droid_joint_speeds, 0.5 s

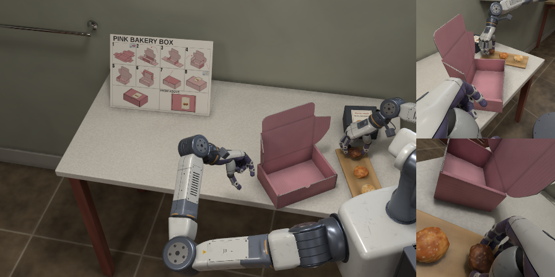R joints 80 45 -93 83 112 -52 -44, 583 -163 40, -7 2 -100, 32 95 0, 42, tips 17 17 124, 21 73 126, 4 75 125, -12 63 122, -27 67 109. L joints 41 66 -24 102 116 -88 -14, 436 290 196, -40 -30 -87, -60 80 0, 34, tips 15 -13 124, 15 -80 125, 7 -43 74, -10 -40 66, -21 -39 59. Torso joints 641. Camera -640 586 1540, 69 -12 -72, -22 -97 -5

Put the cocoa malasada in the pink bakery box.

[0.13, 0.03, 0.06, 0.06, 0.01, -0.14, 0.11, 0.58, 0.000, 0.000, 0.000, 0.000, 0.000, 0.000, 0.000, 0.000, 0.000, 0.000, 0.000, 0.000, 0.000, 0.000, 0.000, -0.02, 0.00, 0.00, 0.00, -0.01, 0.02, -0.02, 0.64, 0.000, 0.000, 0.000, 0.000, 0.000, 0.000, 0.000, 0.000, 0.000, 0.000, 0.000, 0.000, 0.000, 0.000, 0.000, 0.010]
